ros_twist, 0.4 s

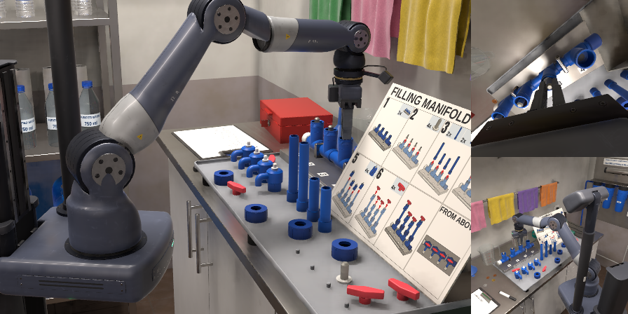R 546 333 164, 0 0 -100, 9 -100 0, 12. Base. Camera 473 -1126 580, -12 94 -31, 99 13 -1

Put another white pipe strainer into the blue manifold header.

twist: {linear: {x: 0.002, y: 0.000, z: -0.002}, angular: {x: 0.00, y: 0.00, z: 0.00}}
gripper: {position: 0.030}
cmd_vel: {linear: {x: 0.000, y: 0.000}, angular: {z: 0.000}}
